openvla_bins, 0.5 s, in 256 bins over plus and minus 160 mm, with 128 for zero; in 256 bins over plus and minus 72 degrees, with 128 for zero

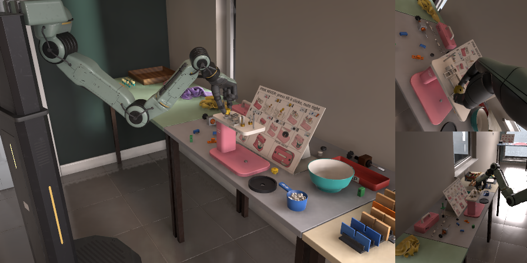R 122 -97 1492, 23 94 24, 61 -33 72, 11, tips 20 34 148, 21 75 150, 8 54 75, -13 51 67. Base. Camera 1549, -3 -92 -39

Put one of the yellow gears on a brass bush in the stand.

172 132 102 128 134 130 0 128 128 128 128 128 128 128 128 128 128 128 128 128 128 128
